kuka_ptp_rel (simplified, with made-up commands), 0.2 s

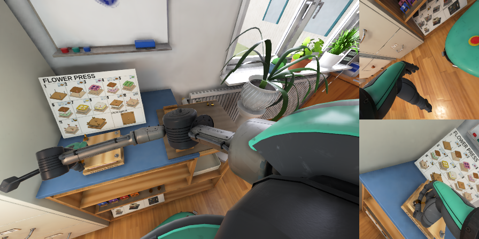R joints 65 -1 -87 77 22 -80 79, 490 140 869, 4 -5 -100, 100 6 4, 2, tips 19 34 106, 20 57 108, 6 45 62, -10 43 56, -22 42 51. L joints -15 39 -54 58 -43 -21 99, 50 374 457, -34 19 -92, -94 -2 34, 96, tips 15 12 123, 21 -106 124, 4 -106 125, -13 -107 122, -28 -104 102. Torso joints 310. Base. Head -33 43. Camera 96 -45 1368, 57 -40 -72, -54 -84 3

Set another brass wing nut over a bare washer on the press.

R: PTP_REL {A1 -0.43, A2 -0.26, A3 -0.23, A4 -0.79, A5 -0.39, A6 0.63, A7 0.10}
R: GRIP(0.0)
